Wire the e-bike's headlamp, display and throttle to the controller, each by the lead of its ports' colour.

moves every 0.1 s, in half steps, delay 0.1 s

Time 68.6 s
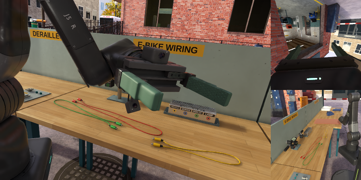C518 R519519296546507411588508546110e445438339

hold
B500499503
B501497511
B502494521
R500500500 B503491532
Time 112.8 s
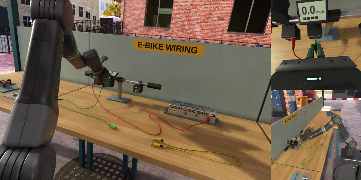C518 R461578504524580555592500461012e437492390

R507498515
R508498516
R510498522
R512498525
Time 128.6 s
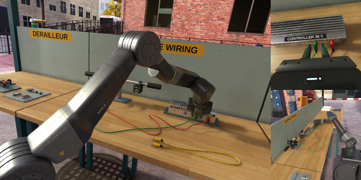C518 R591596453523580555592500461033e503509379

hold
R491484486
R484470470500498500500
R473456451502490499500
R465456444500482500500
R461466450500472500500
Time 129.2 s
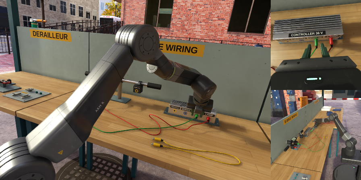C518 R587589446521579557594500466033e499501372

R462482465500466500500
R465494472500462500500
R464498475500462500500
R466498474500462500500
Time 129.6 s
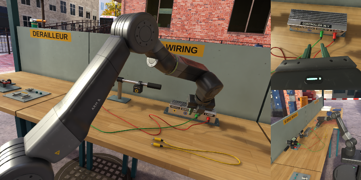C518 R579586437504579561600500493033e499499367

R464498475500462500500
R466498474500462500500
R465498472500462500500
R463500473500462500500
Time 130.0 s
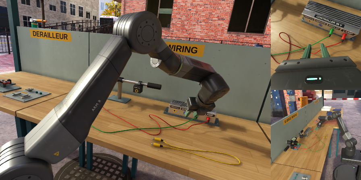C518 R572586432487579559598499522033e500499365

R463500473498464501500
R465500472498464501500
R467498471501462502500
R467498471501462502500
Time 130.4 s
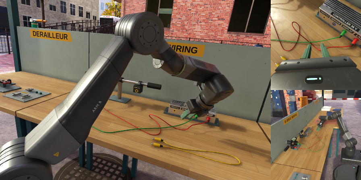C518 R564587426471580553588500547033e502500364

R466500474500462500500
R465500472500462500500
R467498471500462500500
R467498471500464500500
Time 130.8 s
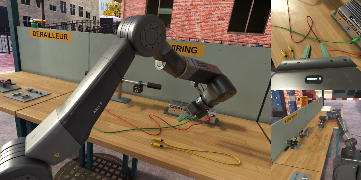C518 R558587421459579545574500568033e503501364

R466498470500464500500
R465500468500462500500
R465500468500462500500
R462506465498462501500
